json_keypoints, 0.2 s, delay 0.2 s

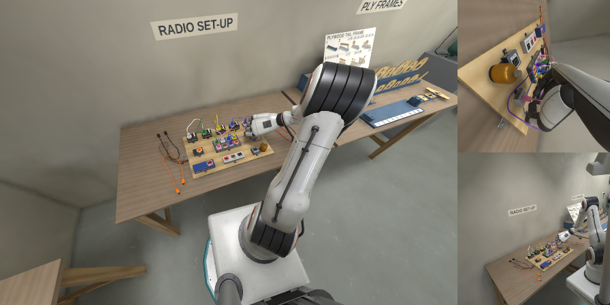R 593 -158 53, 66 6 -75, -10 100 0, 8, tips 24 46 155, 25 88 157, 9 62 103, -14 57 93, -30 55 84. Base. Camera 12 137 715, 57 -14 -81, -25 -97 0
{"arm": {"points": [513.2, -165.5, 142.9, 594.2, -171.8, 53.4, 591.5, -144.0, 53.4], "thumb": [24.1, 45.7, 154.8], "index": [24.8, 88.1, 156.9], "middle": [8.8, 61.7, 103.4], "ring": [-13.9, 57.0, 92.9], "little": [-30.2, 55.1, 83.9]}, "base": [0.0, 0.0, 0.000]}

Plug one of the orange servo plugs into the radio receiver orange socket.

{"arm": {"points": [505.6, -165.7, 146.4, 586.5, -172.0, 56.9, 583.8, -144.3, 56.9], "thumb": [24.2, 45.3, 155.2], "index": [24.8, 87.8, 156.7], "middle": [9.1, 61.5, 105.9], "ring": [-13.9, 57.0, 93.7], "little": [-30.3, 55.5, 84.9]}, "base": [0.0, 0.2, 0.000]}
